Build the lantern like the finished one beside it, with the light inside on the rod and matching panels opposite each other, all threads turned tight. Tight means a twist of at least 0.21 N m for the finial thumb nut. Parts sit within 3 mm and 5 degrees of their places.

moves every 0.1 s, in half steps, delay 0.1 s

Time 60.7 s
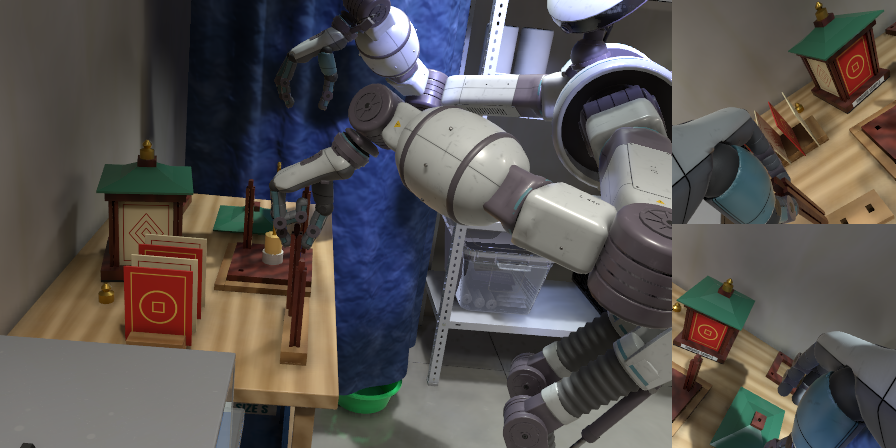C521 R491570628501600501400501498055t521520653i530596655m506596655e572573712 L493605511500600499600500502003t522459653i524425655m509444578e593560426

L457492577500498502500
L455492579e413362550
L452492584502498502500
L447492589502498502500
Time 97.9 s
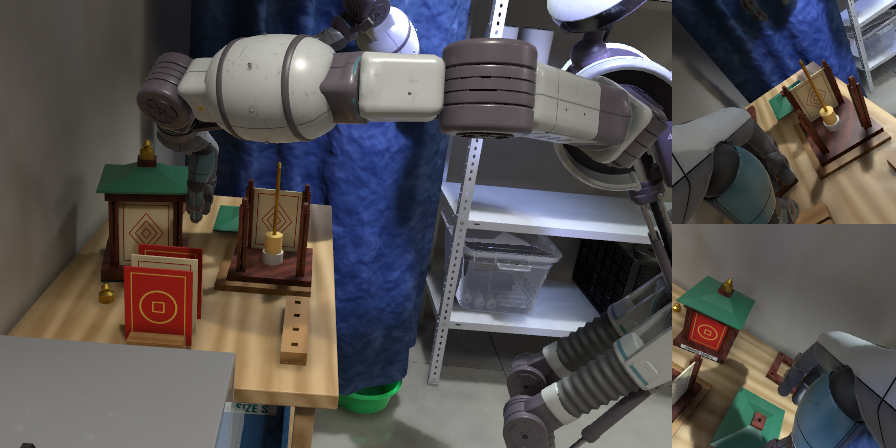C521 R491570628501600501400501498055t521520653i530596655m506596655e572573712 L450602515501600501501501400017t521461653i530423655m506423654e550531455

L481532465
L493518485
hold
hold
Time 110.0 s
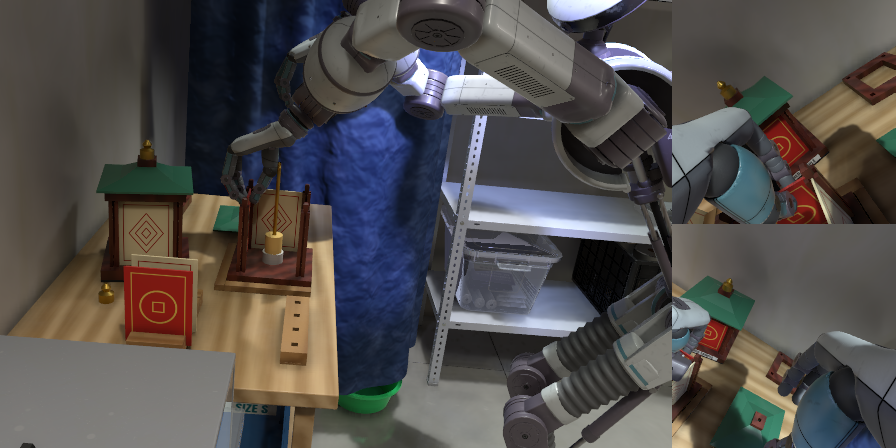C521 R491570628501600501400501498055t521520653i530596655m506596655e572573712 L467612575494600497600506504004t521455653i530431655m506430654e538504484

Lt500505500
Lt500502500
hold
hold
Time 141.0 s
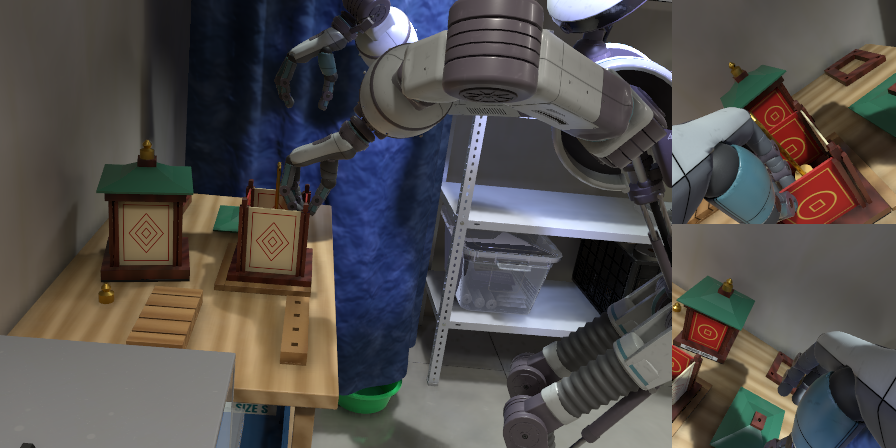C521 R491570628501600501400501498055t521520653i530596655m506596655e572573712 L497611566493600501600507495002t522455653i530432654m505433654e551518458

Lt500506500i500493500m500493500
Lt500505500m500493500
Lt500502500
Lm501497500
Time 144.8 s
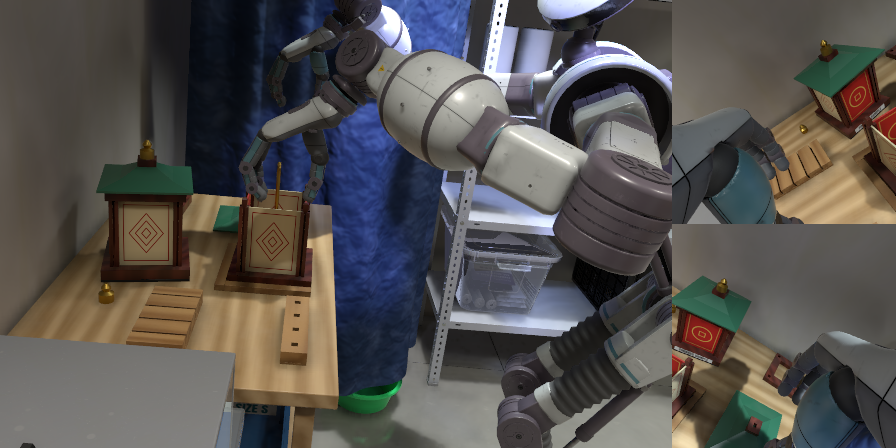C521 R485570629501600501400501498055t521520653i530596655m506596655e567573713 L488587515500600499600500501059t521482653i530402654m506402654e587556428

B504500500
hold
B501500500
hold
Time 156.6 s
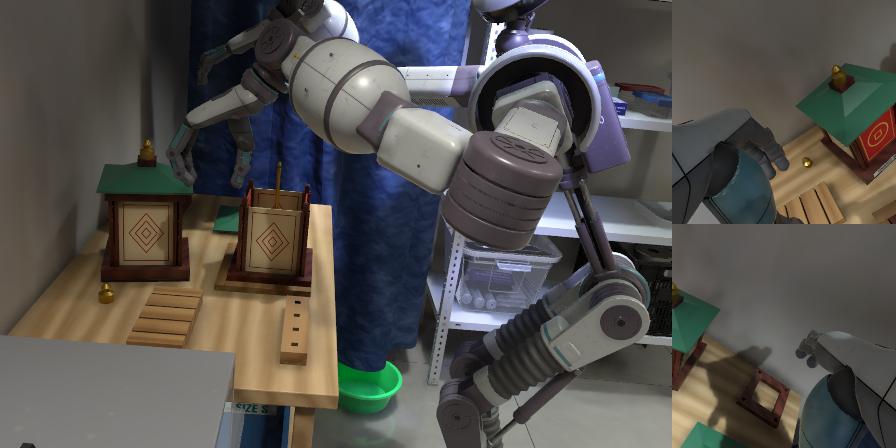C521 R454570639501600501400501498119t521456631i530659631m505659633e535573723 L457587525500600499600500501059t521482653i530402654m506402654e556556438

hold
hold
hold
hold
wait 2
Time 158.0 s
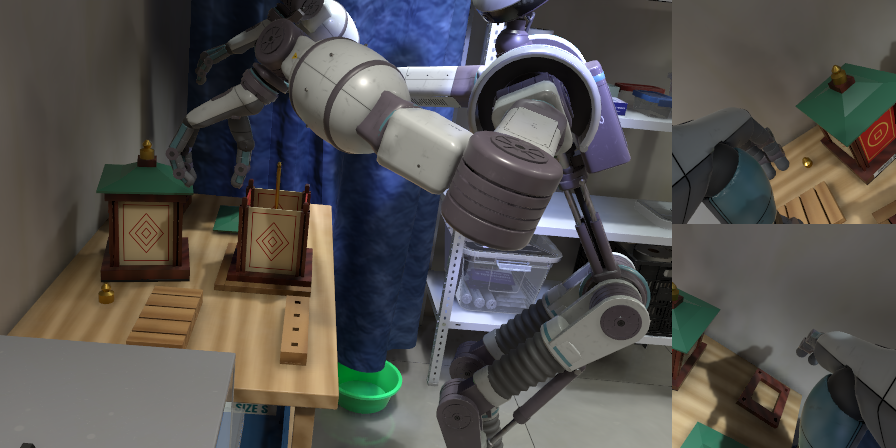C521 R454570639501600501400501498119t521455630i530660630m505661631e535573723 L457587525500600499600500501063t521485654i529398656m506405653e556556438

Lt500524499i493478499m502539454
Lt500523497i494480496m502529449
Lm502512465
Lm501501486
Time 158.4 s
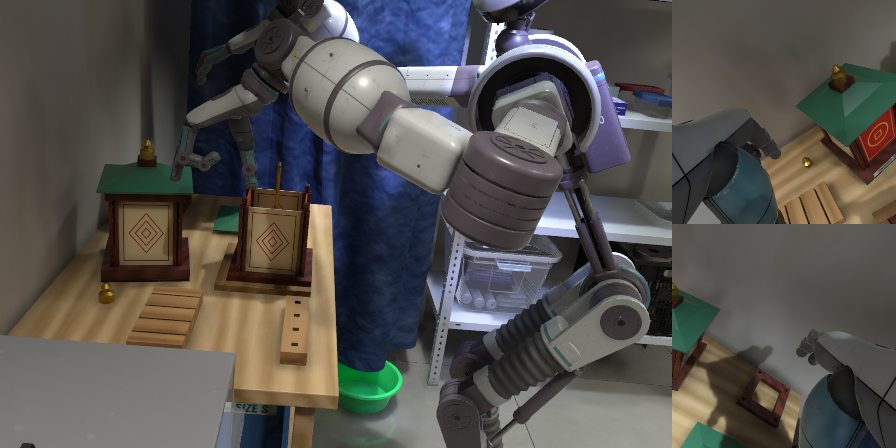C521 R454570639501600501400501498119t521455630i530660630m505661631e535573723 L457587525500600499600500501082t521512652i522372653m508446598e556556438

Lm500500495
hold
hold
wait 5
R484510503500506500500t500503502i500497503m500497503 L480510500500502500500t500492501i499510502
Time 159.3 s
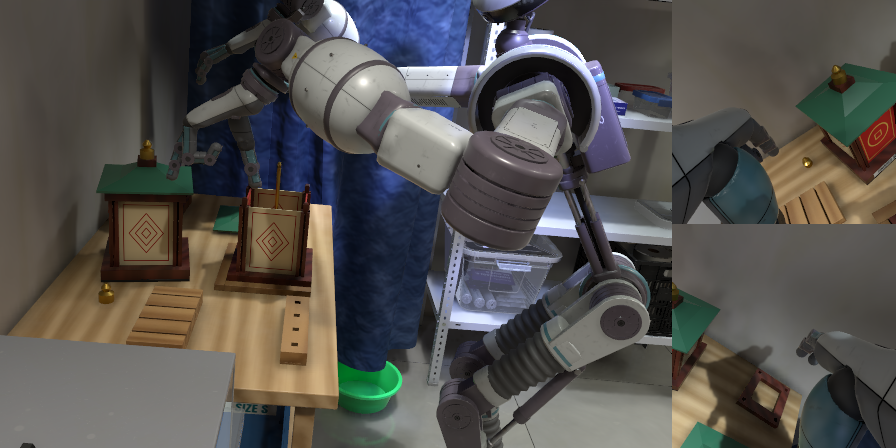C521 R454570639501600501400501498119t521455630i530660630m505661631e535573723 L457587525500600499600500501085t521514652i522371652m508445593e556556438

R469522506498514500500t500506504i500495505m500495505 L457526500500504500500t500489501i499514502
R457538508498526502500m500495505 L435550498500508500500t500487501i500515502
R453550508498534502500t500500499i499500500m501500500 L424572497500512500500t500489500i500512500
R453554510498538502500t500502501i500498501m500499500 L420582498500512500500t500489500i500511500
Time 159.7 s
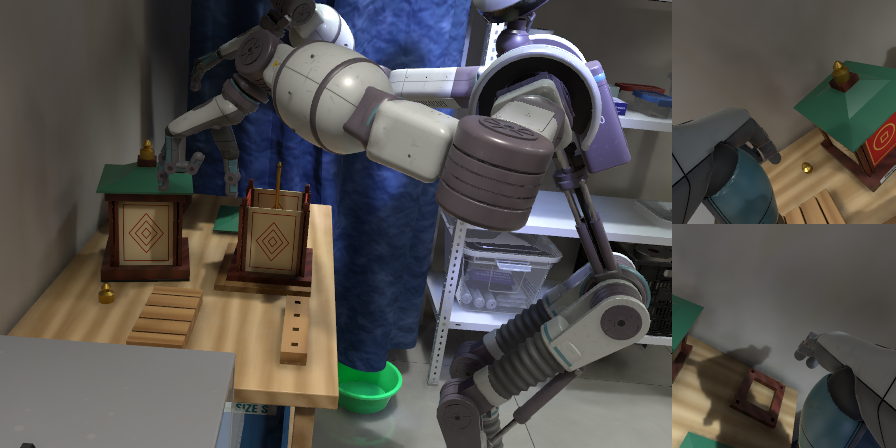C521 R446577641500600500401500514119t521460633i530655635m506656636e534576720 L445596524501600499600499496062t522499653i521388655m508445593e551549439

R457554508499538504500t500501500i500499501m500498501 L420584498502512502500t500489500i500511500
R457554508499538504500t500501500i500499500m500499500 L418584498502514502500t500489500i500510500
R457556508499540504500t500502502i500499501m500499501 L418586498500514502500t500489500i500510500
R457556508499540504500t500504503i500497502m500498501e486518470 L418586498500514502500t500489500i501511500e432458543
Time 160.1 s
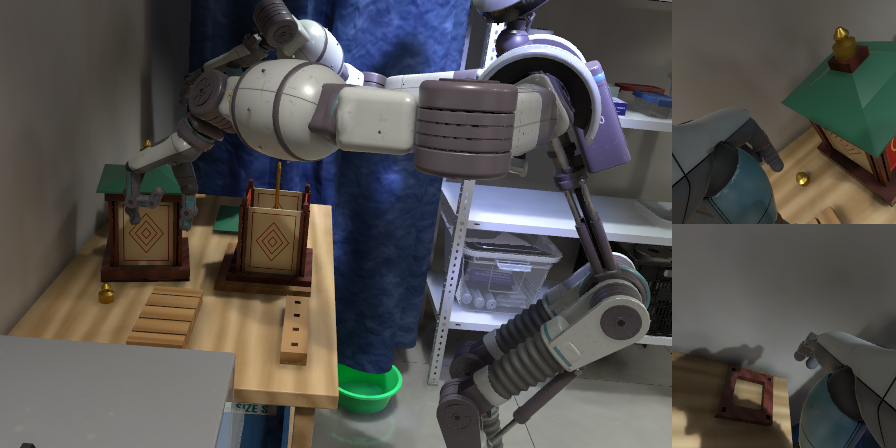C521 R436589642497600498410498544119t521462635i530654635m506655636e531581714 L427615524501600499599498485039t521484653i521403655m508446593e540536446

R457556510499538504500t501504503e486516470 L420586498500512502500t500490500i500505500
R457554508499538504500t500499500i500501500m500500501e486518466 L424584497502512502500t500492500i501505500
R457554508499538504500e482522458 L431580498502512502500t500499500i500503500m500500499
R459554507499538504500e482520456 L449568497501508504500t500502500i500501500
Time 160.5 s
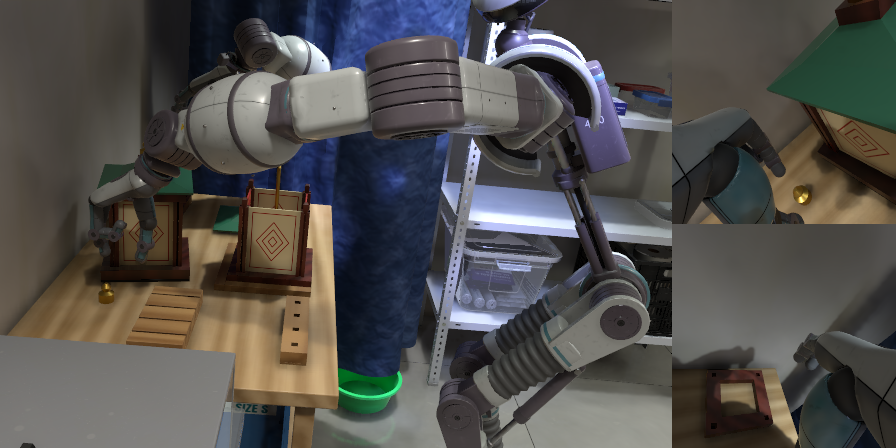C521 R428599644495600498423497564119t521463636i530654636m506654637e528584707 L414630524502600499597498478028t521476653i522409655m508446593e525531456

R459556507498538502500t500499499e481504463 L469550497501504504500t500499500i500501500
R458554505499538504500e479480471 L487524498500502502500i500502500
R458550505499540504500e477466472 L496508501t501493499i501507499m500500498
R459552507499540504500e479482461 L500500500t500498500i500501500m500500501
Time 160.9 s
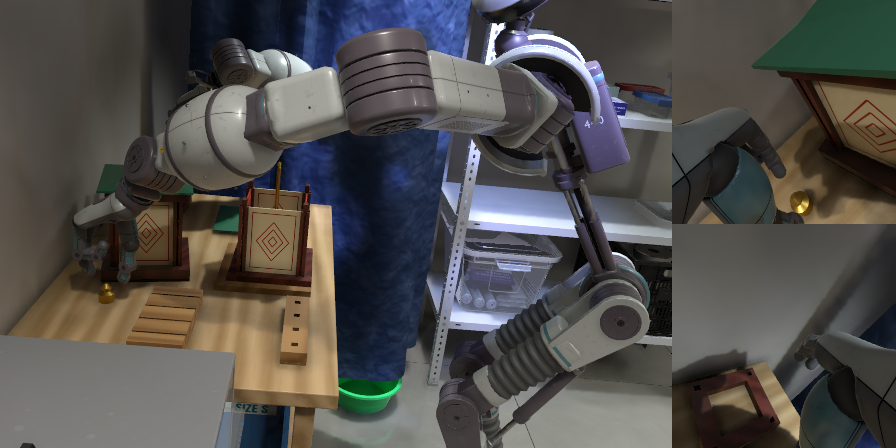C521 R420610645492600498444497582119t521462635i530654636m506654637e524582700 L409637524501600499597499476025t522474653i522411654m508446592e520531460

R457552508497538505500e479502449 Li500498500
R459558507496538503500
R457556508498538502500
R458556505499538504500
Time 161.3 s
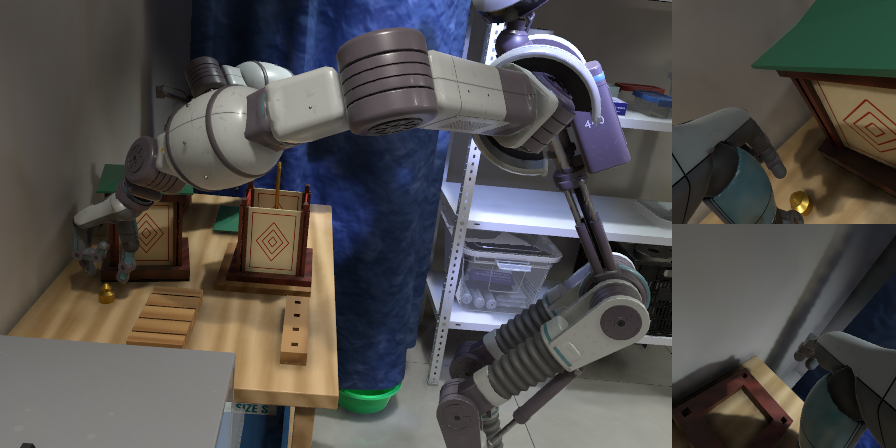C521 R411621647490599498468499595119t521462635i530654636m506654637e519583688 L409637524501600499597499476026t522474653i522410654m508446593e520531460

R458554505499538504500
R460556505499538504500e480494420
R462556505499536504500e478476421
R472550503501526504500e481472438
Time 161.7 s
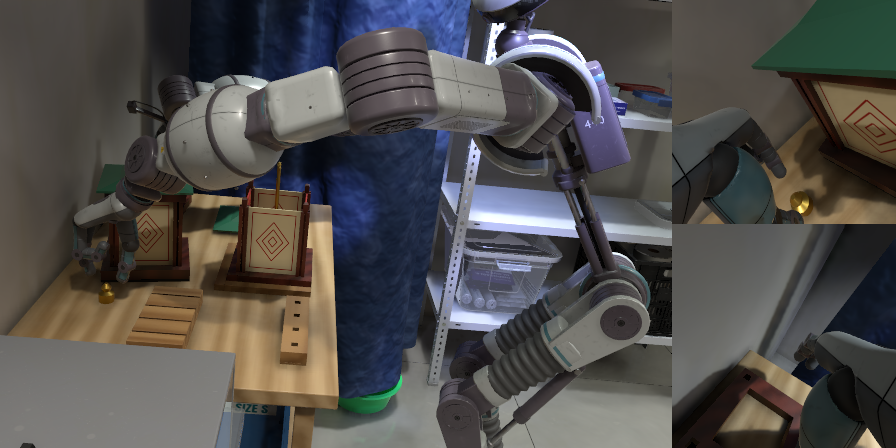C521 R402633648487599500495500600119t521462635i530654636m506654637e515582671 L410637524501600499597499476026t522474653i522410654m508446593e520531460

R480538504500514502500e489478459
R491522504500506502500e495490483
hold
hold
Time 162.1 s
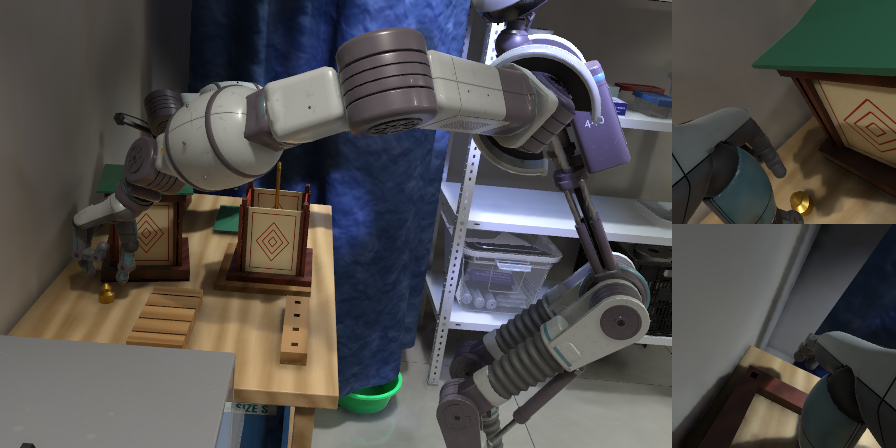C521 R400638649486599501502499600119t521462635i530654636m506654637e513579666 L409637524501600499597499476026t522474653i522410654m508446593e520531460

hold
hold
hold
hold
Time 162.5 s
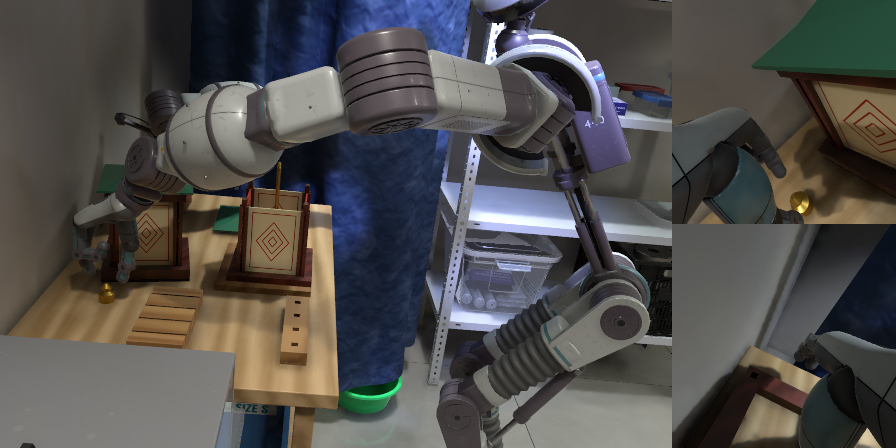C521 R400638649486599501502499600119t521462635i530654636m506654637e513579666 L410637524501600500597499476026t522474653i522410654m508446593e520531460

hold
hold
hold
hold
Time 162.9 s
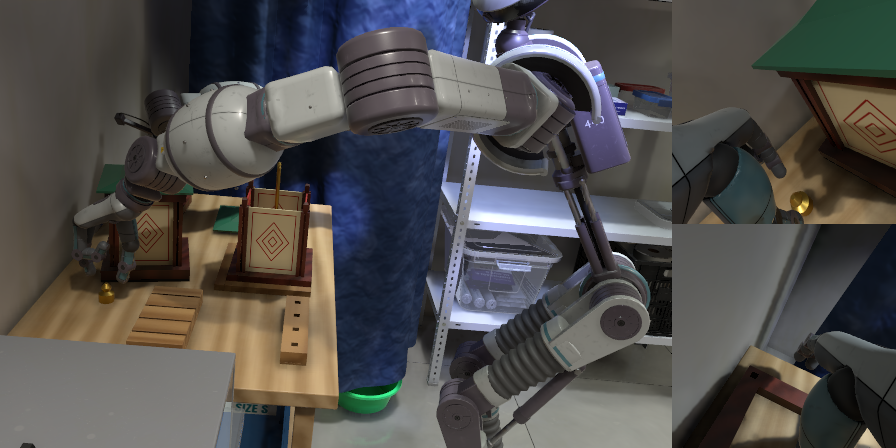C521 R400638649486599501502499600119t521462635i530654636m506654637e513579666 L410637524501600500597499476026t522474653i522410654m508446593e520531460

hold
hold
hold
hold
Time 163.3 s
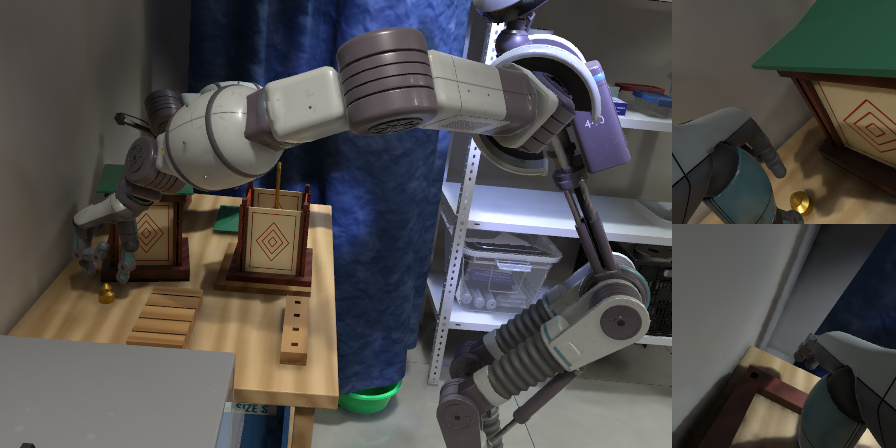C521 R400638649486599501502499600119t521462635i530654636m506654637e513579666 L410637524501600500597499476026t522474653i522410654m508446593e520531460

hold
hold
hold
hold
R500522498e499502496
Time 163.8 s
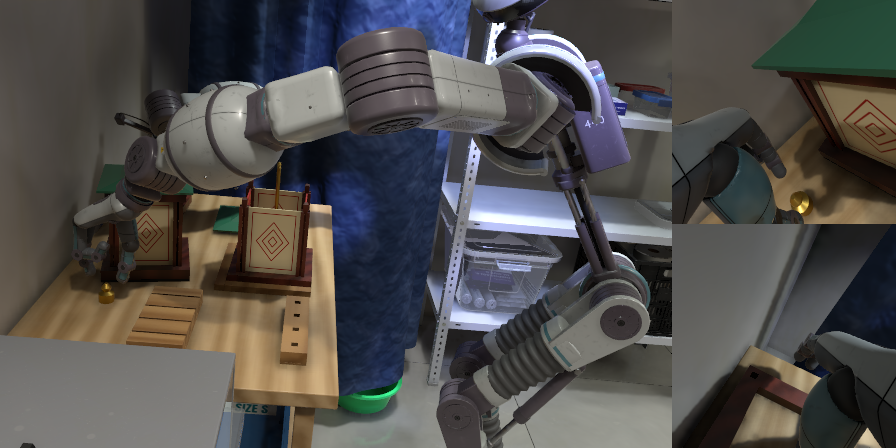C521 R400638649486599501502499600119t521462635i530654636m506654637e513579666 L410637524501600500597499476026t522474653i522410654m508446593e520531460

R499544496e501504492
R500554498e500504490
R500544500e499500492
R500526500e501496496
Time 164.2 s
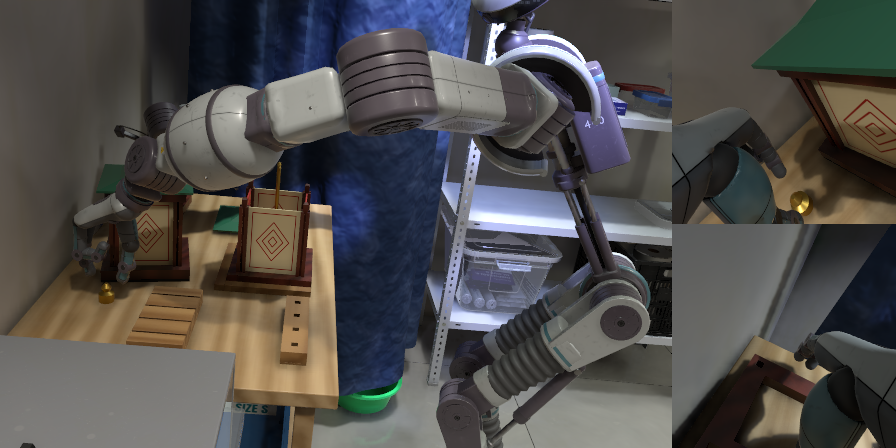C521 R400648648486599501502499600119t521462635i530654636m506654637e513580664 L409637524501600500597499476026t522474653i522410654m508446593e520531460

hold
R500498500
Rt500501503i500498502m500498502
Rt500505506i500495505m500495505
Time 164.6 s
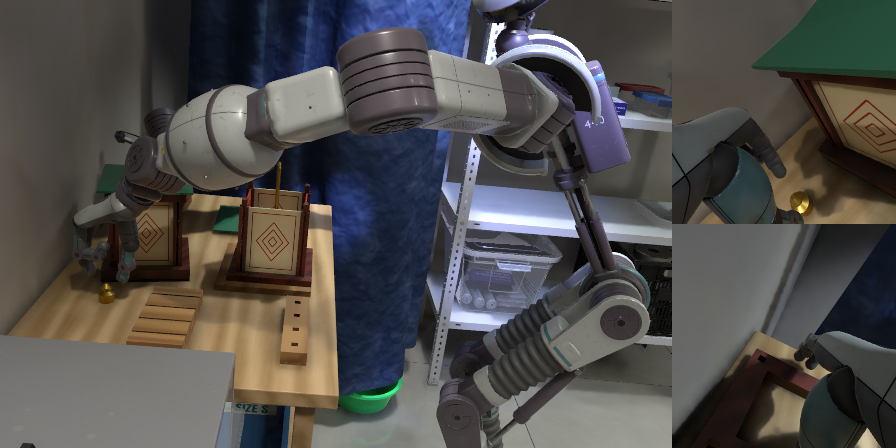C521 R400648649486599501502499600119t521462636i530654636m506654638e513579664 L410637524501600500597499476026t522474653i522410654m508446593e520531460

Ri500495505
Rt500504503i500494505m500494505
Ri500493505m500494504
Ri500493505m500494504
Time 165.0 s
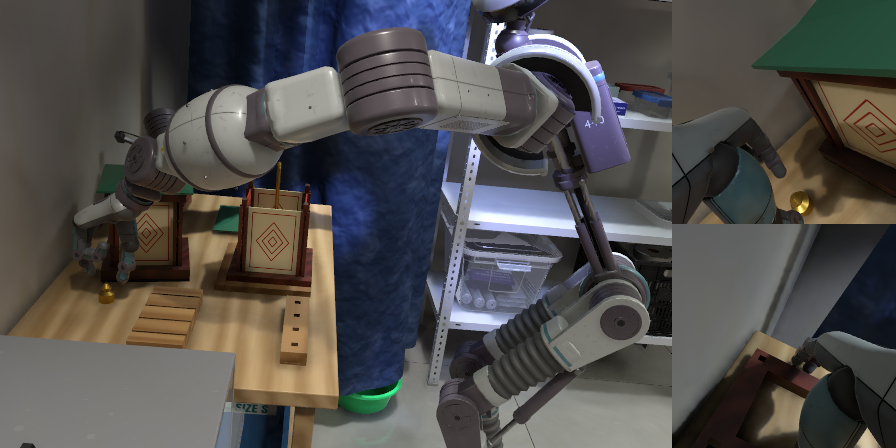C521 R400648649486599501502499600119t521467641i530646643m506647644e513579664 L410637524501600500597499476026t522474653i522410654m508446593e520531460

Rt500501500i500494504m500495504
Rt500502501i500494504m500495504
Rt500503502i500499501m500495504
Rt500504503i500500499m500494503
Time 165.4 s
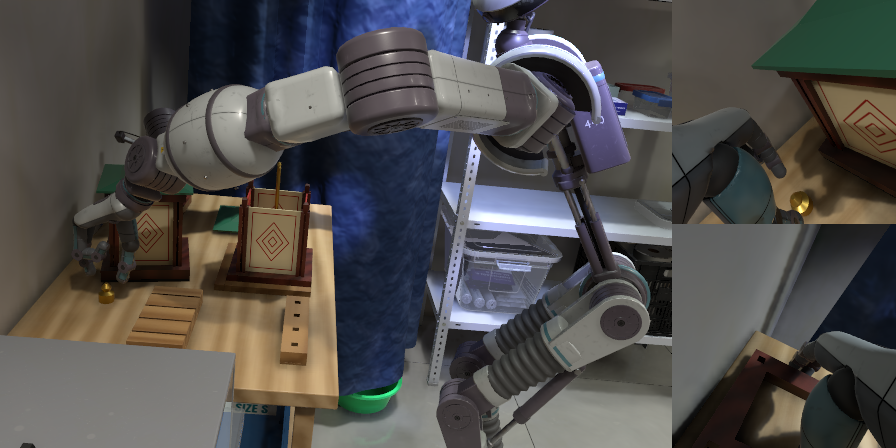C521 R400648649486599501502499600119t521470642i530641648m506641649e513579664 L410637524501600500597499476026t522474653i522410654m508446593e520531460

Rt500504502m500494503
R500502500t500502500i500498501m500498500
Rt500505501i500494503m500496500
Rt499509503i500491504m500494501
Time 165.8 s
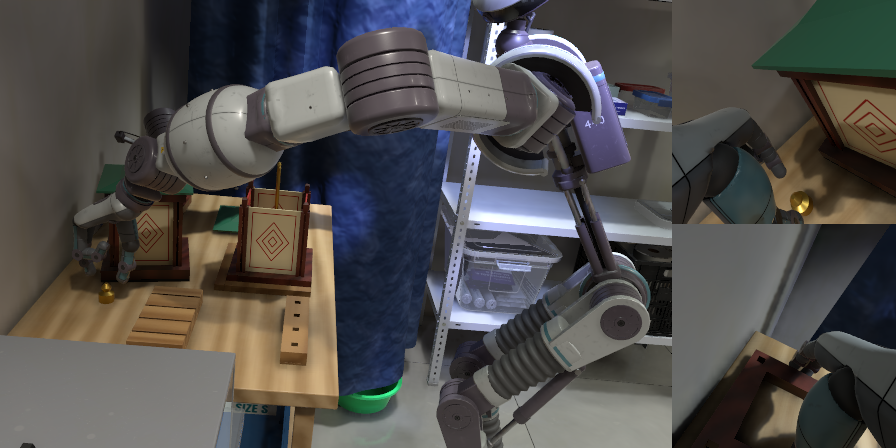C521 R400648649486599501502499600119t522474644i530640647m506640649e513579664 L410637524501600500597499476026t522474653i522410654m508446593e520531460

Rt499511505i500490504m500492502
Rt499510504
hold
hold
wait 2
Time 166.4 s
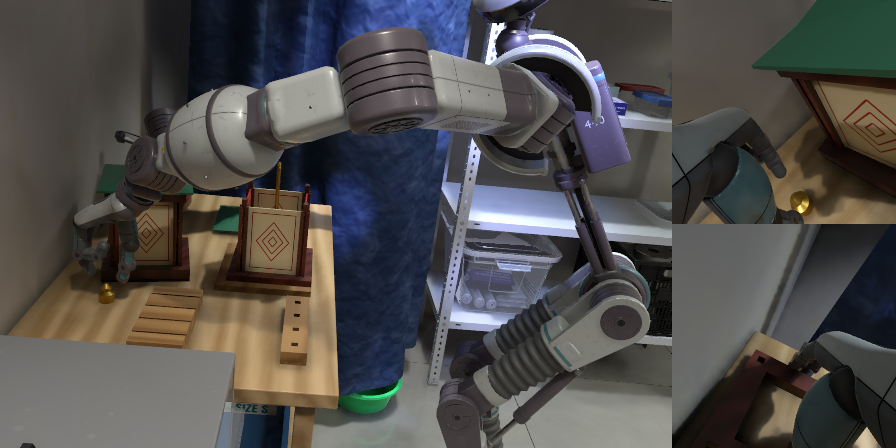C521 R400648649486599501502499600119t522474645i530640648m506640650e513579664 L410637524501600500597499476026t522474653i522410654m508446593e520531460

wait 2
R500500500
R506482499
R515462495
R543442488e504470570
R571436479e510468590
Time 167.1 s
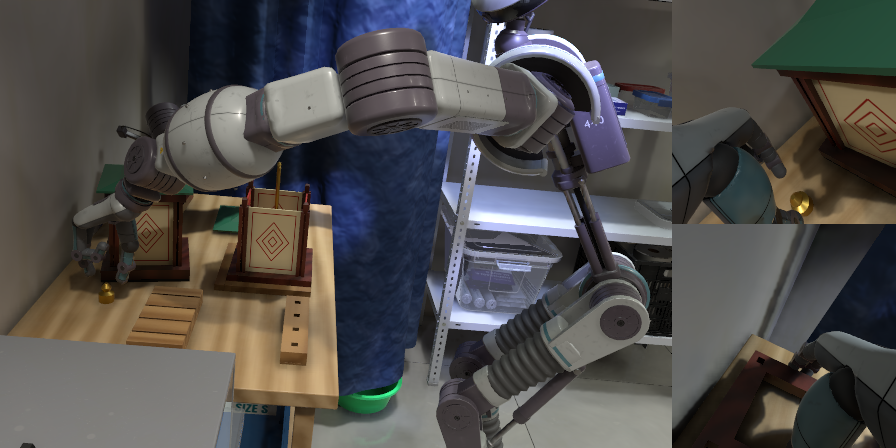C521 R403642647486599501502499600119t522474645i530640648m506640650e513577671 L409637524501600500597499476026t522474653i522410654m508446593e520531460

R589434476e516478591
R592438471e516474576
R592438467t498510503m501492502e510444565
R589438464499498496500e506416554
